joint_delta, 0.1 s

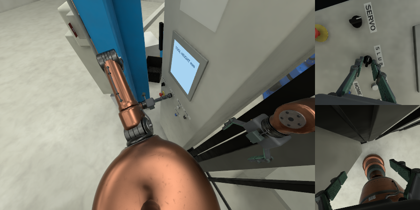R joints 106 39 -64 93 -71 102 -99, 431 24 1190, 0 0 -100, 0 -100 0, 138. L joints 28 114 -108 125 -89 -84 49, 344 498 1021, 100 -2 0, -1 -50 87, 30. Torso joints 405. Camera 54 64 1693, 23 49 -84, 91 -42 0

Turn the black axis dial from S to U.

L503501504499503506502500
